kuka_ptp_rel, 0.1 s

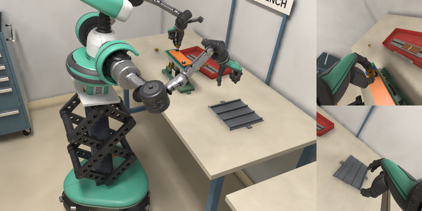R joints 93 88 -64 109 82 -74 22, 491 -410 1074, 1 0 -100, 100 -1 1, 65, tips 15 6 125, 24 86 126, 6 87 125, -10 40 66, -21 39 59. L joints 132 10 -114 86 106 -109 147, 487 64 1056, 0 0 -100, -12 -99 0, 20, tips 15 -29 124, 23 -64 126, 7 -64 125, -10 -43 56, -22 -42 50. Torso joints 232. Base. Camera -279 -1309 1750, 35 73 -58, 91 -41 2

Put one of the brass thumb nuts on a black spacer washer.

R: GRIP(65.6)
L: PTP_REL {A1 -0.15, A2 0.02, A3 -0.05, A4 0.19, A5 -0.07, A6 0.15, A7 0.22}
L: GRIP(5.3)
